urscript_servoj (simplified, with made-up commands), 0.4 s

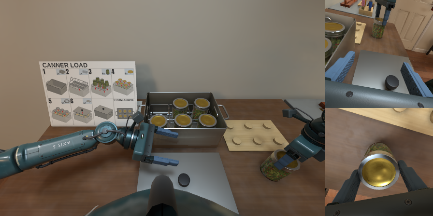R joints 61 92 -73 123 -95 79 3, 319 -401 99, 0 1 -100, 47 -88 -1, 70. L joints 47 45 -74 116 -62 30 -65, 342 -37 134, -7 -96 -26, -100 8 0, 88. Torso joints 407. Base. Head 0 43. Camera 112 0 520, 73 0 -68, 0 -100 0
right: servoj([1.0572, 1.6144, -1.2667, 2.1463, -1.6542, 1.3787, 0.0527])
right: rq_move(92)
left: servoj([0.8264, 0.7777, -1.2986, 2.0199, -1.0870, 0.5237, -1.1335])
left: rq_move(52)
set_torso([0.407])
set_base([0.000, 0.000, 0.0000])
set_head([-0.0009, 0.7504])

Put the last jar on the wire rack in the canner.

right: servoj([1.1364, 1.5804, -1.1571, 2.1630, -1.5668, 1.5463, 0.1345])
right: rq_move(124)
left: servoj([0.8254, 0.7783, -1.2979, 2.0197, -1.0859, 0.5242, -1.1351])
set_head([0.0011, 0.7504])
